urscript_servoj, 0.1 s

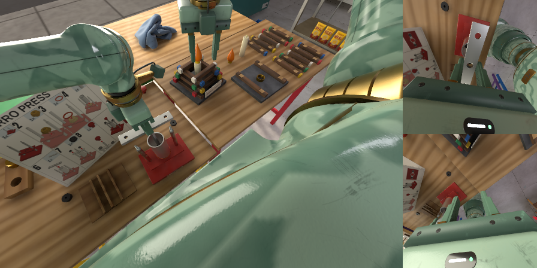R joints 127 62 -111 118 -109 108 -132, 402 -290 352, 1 1 -100, -49 -87 -1, 49. L joints 103 3 -99 100 126 -97 30, 367 -55 260, 0 1 -100, -100 9 0, 28. Torso joints 368. Base. Head -39 62. Camera 105 -41 613, 36 -29 -88, -63 -78 0
servoj([2.2105, 1.0854, -1.9342, 2.0628, -1.9052, 1.8924, -2.3021]) # right
rq_move(142) # right
servoj([1.8056, 0.0553, -1.7289, 1.7440, 2.1957, -1.6864, 0.5165]) # left
rq_move(191) # left
set_torso([0.368])
set_base([0.000, 0.000, 0.0000])
set_head([-0.6827, 1.0843])

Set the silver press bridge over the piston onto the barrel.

servoj([1.7898, 0.0528, -1.7370, 1.7404, 2.1753, -1.6781, 0.5139]) # left
rq_move(214) # left
set_base([0.000, 0.000, -0.0005])
